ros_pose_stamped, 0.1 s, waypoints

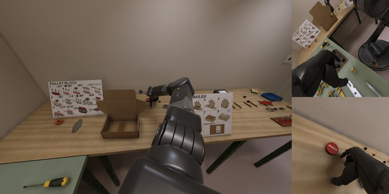R 270 -793 16, 0 0 -100, 8 -100 0, 52, tips 15 1 125, 15 92 126, 7 44 74, -10 40 66, -22 39 60. L 241 342 123, -1 0 -100, -18 98 0, 40, tips 15 -9 124, 15 -85 125, 7 -43 74, -10 -40 66, -21 -39 59. Base. Head -66 35. Camera 26 -82 626, 33 -74 -58, -91 -40 0
right_pose: {position: {x: 0.2696, y: -0.7933, z: 0.0163}, orientation: {x: -0.999, y: -0.040, z: 0.000, w: 0.001}}
right_gripper: {position: 0.0519}
right_thumb: {thumb_x: 0.0152, thumb_y: 0.0010, thumb_z: 0.1245}
right_index: {index_x: 0.0154, index_y: 0.0920, index_z: 0.1257}
right_middle: {middle_x: 0.0065, middle_y: 0.0438, middle_z: 0.0740}
right_ring: {ring_x: -0.0097, ring_y: 0.0402, ring_z: 0.0660}
right_little: {little_x: -0.0216, little_y: 0.0393, little_z: 0.0597}
left_pose: {position: {x: 0.2409, y: 0.3420, z: 0.1228}, orientation: {x: 0.089, y: -0.996, z: -0.002, w: 0.003}}
left_gripper: {position: 0.0398}
left_thumb: {thumb_x: 0.0149, thumb_y: -0.0092, thumb_z: 0.1242}
left_index: {index_x: 0.0152, index_y: -0.0846, index_z: 0.1253}
left_middle: {middle_x: 0.0065, middle_y: -0.0433, middle_z: 0.0742}
left_ring: {ring_x: -0.0096, ring_y: -0.0399, ring_z: 0.0659}
left_little: {little_x: -0.0210, little_y: -0.0395, little_z: 0.0590}
base: {forward: 0.0000, left: 0.0000, turn_left: 0.000}
head: {pan: -1.154, tilt: 0.617}

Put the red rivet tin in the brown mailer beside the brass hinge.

right_pose: {position: {x: 0.2778, y: -0.7986, z: 0.0496}, orientation: {x: -0.999, y: -0.045, z: 0.001, w: 0.000}}
right_gripper: {position: 0.0514}
right_thumb: {thumb_x: 0.0151, thumb_y: 0.0010, thumb_z: 0.1246}
right_index: {index_x: 0.0154, index_y: 0.0910, index_z: 0.1255}
right_middle: {middle_x: 0.0065, middle_y: 0.0440, middle_z: 0.0741}
right_ring: {ring_x: -0.0098, ring_y: 0.0395, ring_z: 0.0660}
right_little: {little_x: -0.0213, little_y: 0.0388, little_z: 0.0598}
left_pose: {position: {x: 0.2413, y: 0.3418, z: 0.1228}, orientation: {x: 0.089, y: -0.996, z: -0.002, w: 0.003}}
left_gripper: {position: 0.0400}
left_thumb: {thumb_x: 0.0147, thumb_y: -0.0090, thumb_z: 0.1244}
left_index: {index_x: 0.0152, index_y: -0.0848, index_z: 0.1253}
left_middle: {middle_x: 0.0066, middle_y: -0.0433, middle_z: 0.0743}
left_ring: {ring_x: -0.0097, ring_y: -0.0408, ring_z: 0.0649}
left_little: {little_x: -0.0207, little_y: -0.0395, little_z: 0.0591}
base: {forward: 0.0000, left: 0.0002, turn_left: 0.000}
head: {pan: -1.148, tilt: 0.617}
